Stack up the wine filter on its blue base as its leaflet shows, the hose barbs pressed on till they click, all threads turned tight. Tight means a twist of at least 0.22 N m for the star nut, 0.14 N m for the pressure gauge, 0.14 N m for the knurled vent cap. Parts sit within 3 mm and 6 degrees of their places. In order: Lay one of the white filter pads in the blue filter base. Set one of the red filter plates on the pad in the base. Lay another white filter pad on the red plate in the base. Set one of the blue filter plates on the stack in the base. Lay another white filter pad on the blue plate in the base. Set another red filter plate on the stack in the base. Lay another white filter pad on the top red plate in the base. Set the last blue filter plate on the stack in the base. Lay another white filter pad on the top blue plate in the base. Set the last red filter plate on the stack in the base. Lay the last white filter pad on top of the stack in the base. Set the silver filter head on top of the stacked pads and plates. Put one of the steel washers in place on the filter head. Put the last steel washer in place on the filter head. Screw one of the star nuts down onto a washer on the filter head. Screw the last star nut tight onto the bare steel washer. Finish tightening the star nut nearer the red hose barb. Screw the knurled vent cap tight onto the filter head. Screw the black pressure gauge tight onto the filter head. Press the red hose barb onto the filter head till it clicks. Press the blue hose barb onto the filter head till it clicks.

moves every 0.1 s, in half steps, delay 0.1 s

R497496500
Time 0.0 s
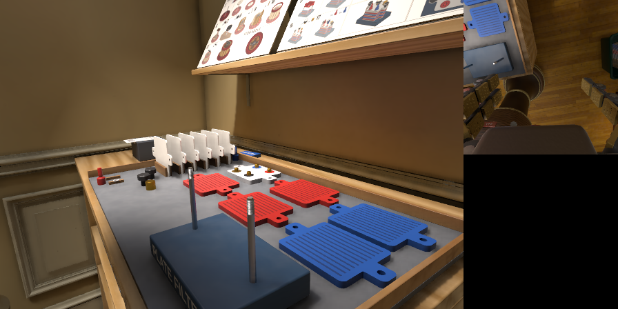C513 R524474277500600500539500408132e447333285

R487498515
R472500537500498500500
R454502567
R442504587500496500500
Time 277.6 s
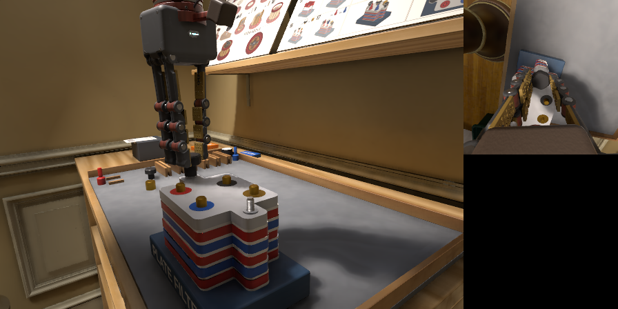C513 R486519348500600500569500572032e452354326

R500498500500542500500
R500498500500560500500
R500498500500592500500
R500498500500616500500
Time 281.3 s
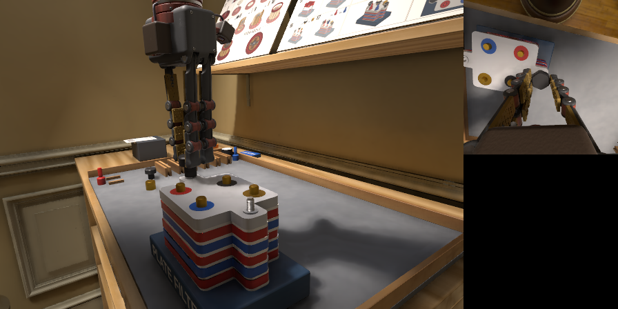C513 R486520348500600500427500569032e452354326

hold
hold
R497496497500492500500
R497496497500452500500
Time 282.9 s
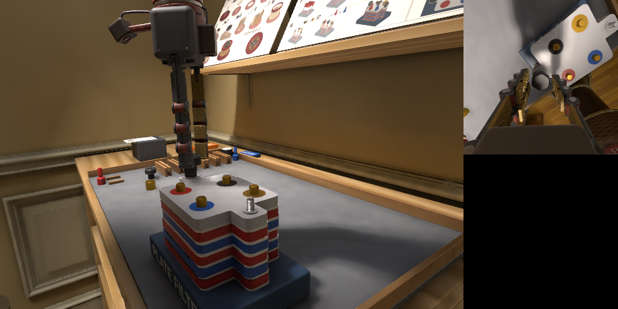C513 R486520348500600499505499400040e452354326

R500496497501378501500
R500496497500378500500
R500498497500378500500
R499498499500378500500
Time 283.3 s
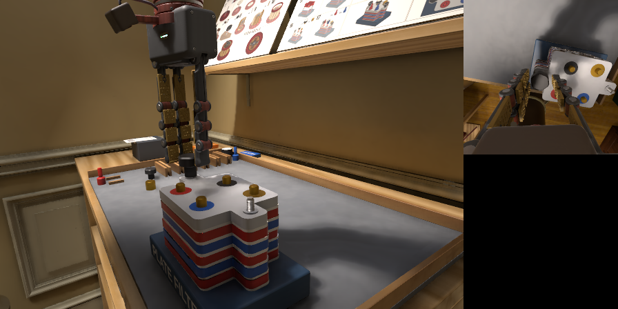C513 R486520348500600500579500439040e452354326

R499496499500378500500
R499496499501378499500
R500496497501378501500
R498498496501378501500
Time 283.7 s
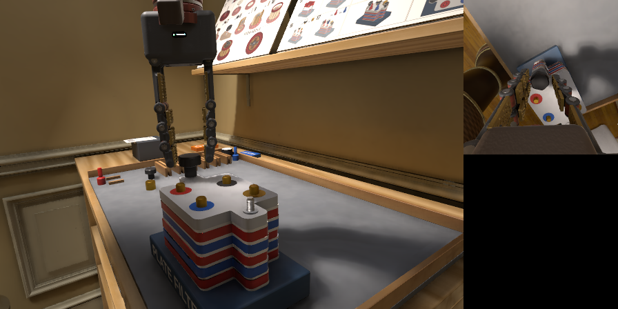C513 R486520348500600500595500531040e452354326

R499496499500378500500
R499498499501378499500
R499496499500378500500
R498498496500378500500
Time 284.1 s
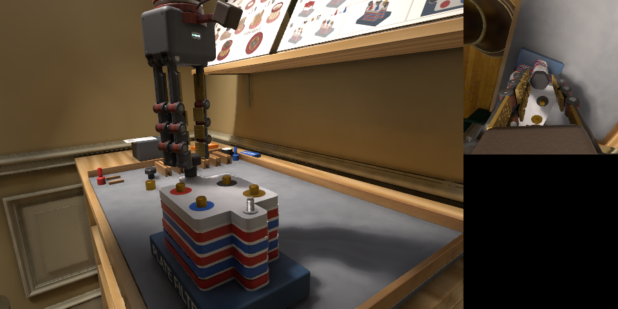C513 R486520348500600500538500592040e452354326

R499496499500386500484
R497496497501426501500
hold
hold
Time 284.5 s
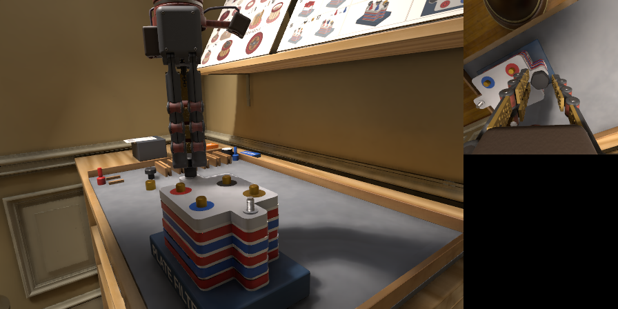C513 R486520348500600500485500599040e452354326

R500498497
hold
hold
hold
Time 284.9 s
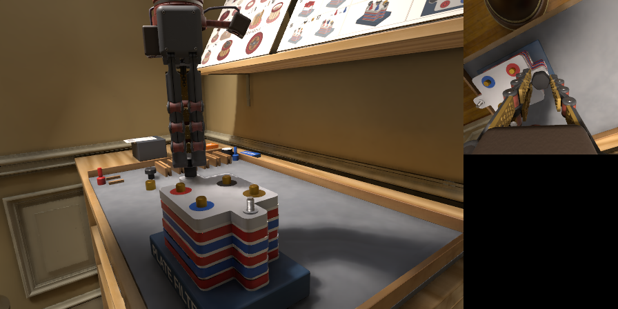C513 R486520348499600500485500599032e452354326

R501498499501508499500
R501498499501548499500
R501498499500592497500
R501498499499616499500
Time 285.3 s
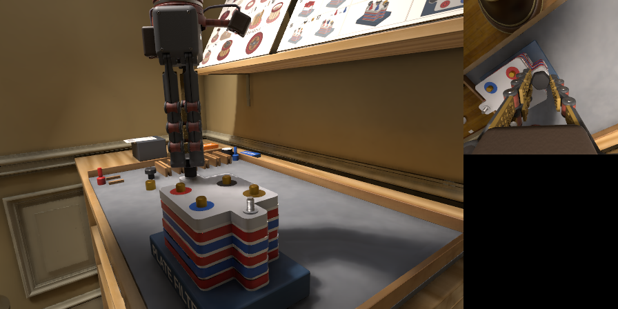C513 R486520348499600500506500600032e452354326

R501498499500622500500
R501498499500624500500
R501498499500624500500
R501498499499624499500
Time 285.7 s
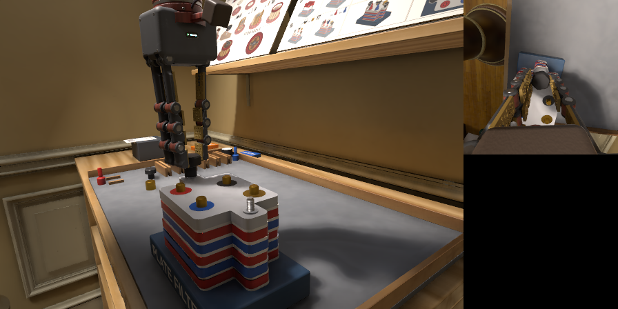C513 R486520348500600500585500552032e452354326

R501498499499624499500
R501498499500624500500
R501498496500624500500
R500498497500624500500
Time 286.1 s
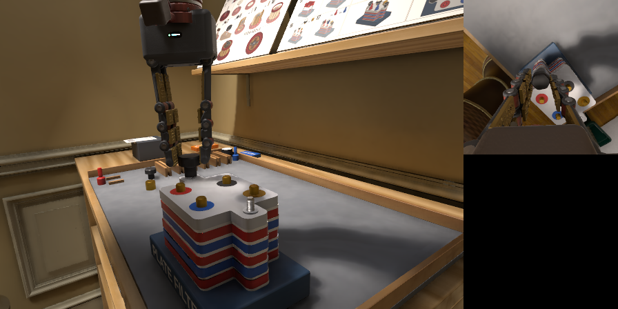C513 R486520348500600500598500479032e452354326

R500498497500624500500
R500498497500624500500
R500498497500622500500
R500498497499622499500
